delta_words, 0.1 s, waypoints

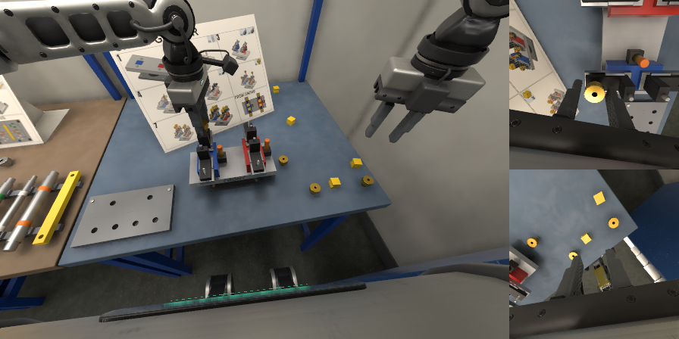R 253 236 259, -1 100 0, 95 1 -32, 34. L -130 286 344, 0 100 0, -6 0 -100, 36. Base. Head -6 54. Camera 423, 0 81 58, 100 0 0

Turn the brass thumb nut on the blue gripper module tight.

R right 0 L right 1 ccw 8 close 36 B500500500 E500499
